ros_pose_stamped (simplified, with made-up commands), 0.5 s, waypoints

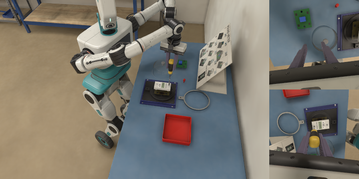R 465 58 242, 0 0 -100, -99 -15 0, 29. L 321 271 178, 0 0 -100, 41 -91 0, 50. Base. Camera 852 -764 1057, -42 52 -75, 81 59 -5
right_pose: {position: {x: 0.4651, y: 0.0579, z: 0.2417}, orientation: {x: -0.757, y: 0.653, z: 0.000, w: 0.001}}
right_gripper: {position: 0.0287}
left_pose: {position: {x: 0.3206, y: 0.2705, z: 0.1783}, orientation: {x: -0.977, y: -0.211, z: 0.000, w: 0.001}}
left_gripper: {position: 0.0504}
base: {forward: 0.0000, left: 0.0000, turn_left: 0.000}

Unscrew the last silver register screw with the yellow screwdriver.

right_pose: {position: {x: 0.4653, y: 0.0575, z: 0.2419}, orientation: {x: -0.284, y: 0.959, z: 0.001, w: 0.001}}
right_gripper: {position: 0.0000}
left_pose: {position: {x: 0.3205, y: 0.2706, z: 0.1783}, orientation: {x: -0.977, y: -0.211, z: 0.000, w: 0.001}}
